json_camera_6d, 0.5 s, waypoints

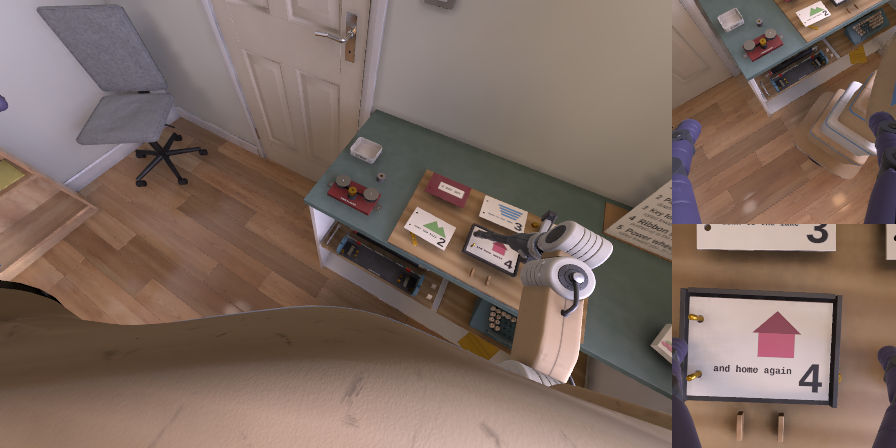R 467 67 642, 21 12 97, 86 46 -24, 126, tips 0 -82 142, 0 81 143. L -300 -60 195, 56 7 83, 48 79 -39, 126, tips 0 75 146, 0 -74 147. Base. Head 8 62. Camera 668, 0 -47 -88
{"right": {"position": [0.467, 0.067, 0.642], "rotation": [0.475, -0.880, 0.012, 0.856, 0.459, -0.240], "gripper": 0.126, "thumb": [0.000, -0.082, 0.142], "index": [0.000, 0.081, 0.143]}, "left": {"position": [-0.300, -0.060, 0.195], "rotation": [0.675, -0.616, -0.406, 0.481, 0.785, -0.390], "gripper": 0.126, "thumb": [0.000, 0.075, 0.146], "index": [0.000, -0.074, 0.147]}, "base": [0.000, 0.000, 0.000], "head": [0.147, 1.085]}

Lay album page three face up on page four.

{"right": {"position": [0.486, 0.017, 0.644], "rotation": [0.453, -0.890, -0.050, 0.860, 0.451, -0.239], "gripper": 0.126, "thumb": [0.000, -0.081, 0.142], "index": [0.000, 0.081, 0.142]}, "left": {"position": [-0.300, -0.060, 0.194], "rotation": [0.675, -0.616, -0.406, 0.481, 0.785, -0.390], "gripper": 0.126, "thumb": [0.000, 0.075, 0.146], "index": [0.000, -0.074, 0.147]}, "base": [0.000, 0.000, 0.001], "head": [0.148, 1.085]}
